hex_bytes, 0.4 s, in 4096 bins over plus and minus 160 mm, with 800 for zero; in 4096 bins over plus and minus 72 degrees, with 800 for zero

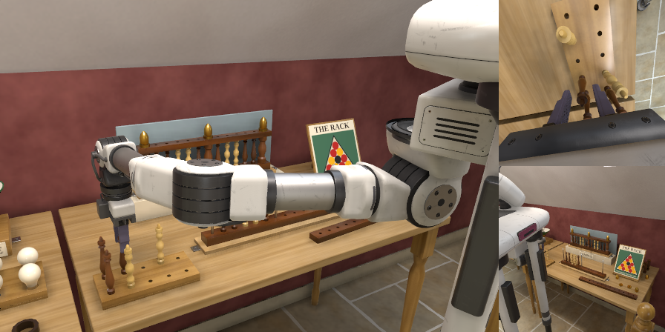R -283 527 839, 0 100 0, 49 0 -87, 40. Base. Camera 635, 1 36 93, 100 -3 0

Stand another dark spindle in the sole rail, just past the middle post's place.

8007FE808800800800FFF800800800
